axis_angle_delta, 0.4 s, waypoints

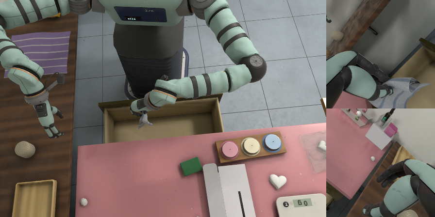R 612 -220 568, -2 11 -99, 98 17 0, 46, tips 13 10 105, 18 68 105, 4 68 105. L 510 27 462, 1 1 -100, -17 99 1, 0, tips 13 -28 105, 20 -41 105, 4 -41 105. Base. Camera 850 174 1364, -37 -7 -93, -9 100 -4

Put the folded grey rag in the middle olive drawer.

right position: 0.0 0.0 0.0; gripper: 4.6; thumb: 0.0 0.0 0.0; middle: 0.0 0.0 0.0
left position: -3.2 8.3 -11.7; rotation: 0.49 0.87 -0.04 0.9; gripper: 0.0; thumb: 0.1 -1.3 -0.4; index: -0.2 0.7 -0.3; middle: 0.0 0.3 -0.1
base: 0.0 0.0 0.0
